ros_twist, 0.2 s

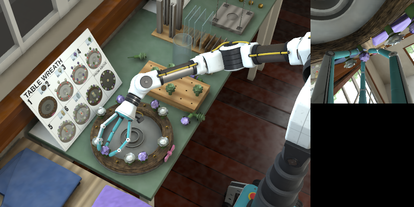R 622 319 861, -1 90 -44, -49 38 79, 39, tips 0 -21 197, 23 16 200, -23 17 200. Base. Camera -1 936 2229, 33 -52 -78, -85 -53 -1

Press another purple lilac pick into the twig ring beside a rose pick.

twist: {linear: {x: 0.002, y: 0.000, z: -0.002}, angular: {x: -0.02, y: 0.01, z: -0.02}}
gripper: {position: 0.039}
thumb: {thumb_x: 0.000, thumb_y: -0.013, thumb_z: 0.000}
index: {index_x: 0.013, index_y: 0.010, index_z: -0.003}
middle: {middle_x: -0.008, middle_y: 0.005, middle_z: 0.000}
cmd_vel: {linear: {x: 0.000, y: 0.000}, angular: {z: 0.00}}
